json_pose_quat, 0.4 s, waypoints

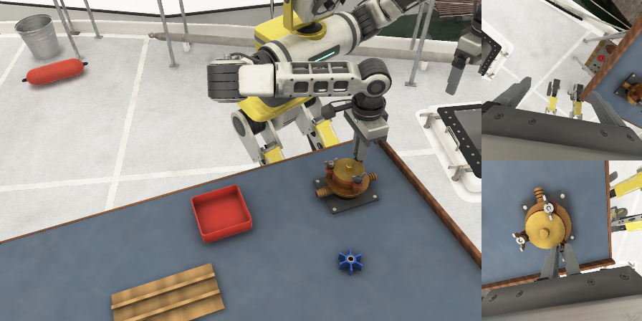R 416 -157 944, 0 0 -100, -95 31 0, 13. L 459 131 1041, 0 0 -100, 0 -100 0, 110. Base. Camera 857 -721 1642, -61 34 -72, 55 83 -8
{"right": {"position": [0.416, -0.157, 0.944], "rotation": [0.002, -0.587, 0.810, 0.000], "gripper": 0.013}, "left": {"position": [0.459, 0.131, 1.041], "rotation": [0.000, -1.000, 0.000, 0.000], "gripper": 0.110}, "base": [0.000, 0.000, 0.000]}

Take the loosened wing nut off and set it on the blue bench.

{"right": {"position": [0.417, -0.157, 0.946], "rotation": [0.003, -0.856, 0.516, 0.001], "gripper": 0.000}, "left": {"position": [0.459, 0.132, 1.041]}}
